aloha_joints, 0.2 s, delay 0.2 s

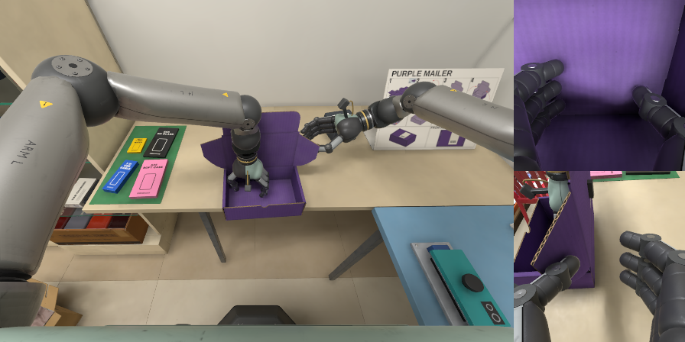R joints 88 50 -98 75 -43 58 132, 611 -170 162, -6 90 -44, 100 7 1, 41, tips 0 -30 145, 23 29 147, 0 29 147, -23 29 147. L joints 100 9 -116 87 -66 12 76, 535 24 17, -1 -1 -100, 4 100 -1, 73, tips 0 44 144, 23 -43 146, 0 -47 146, -23 -44 146. Torso joints 673. Base. Head 0 50. Camera 130 -3 593, 64 0 -77, 0 -100 0
[1.748, 0.166, -2.026, 1.522, -1.144, 0.205, 1.321, 0.58, 0.000, 0.044, 0.144, 0.023, -0.043, 0.146, 0.000, -0.047, 0.146, -0.023, -0.044, 0.146, 1.534, 0.877, -1.705, 1.309, -0.758, 1.010, 2.298, 0.33, 0.000, -0.030, 0.145, 0.023, 0.029, 0.147, 0.000, 0.029, 0.147, -0.023, 0.029, 0.147, 0.673, 0.000, 0.000, 0.000, -0.001, 0.872]

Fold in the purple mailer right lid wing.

[1.731, 0.158, -2.041, 1.506, -1.142, 0.211, 1.306, 0.56, 0.000, 0.043, 0.145, 0.023, -0.042, 0.146, 0.000, -0.045, 0.146, -0.023, -0.043, 0.147, 1.452, 0.930, -1.590, 1.516, -0.718, 0.852, 2.399, 0.30, 0.000, -0.026, 0.145, 0.023, 0.027, 0.147, 0.000, 0.027, 0.147, -0.023, 0.027, 0.147, 0.672, 0.000, 0.000, 0.000, -0.001, 0.872]
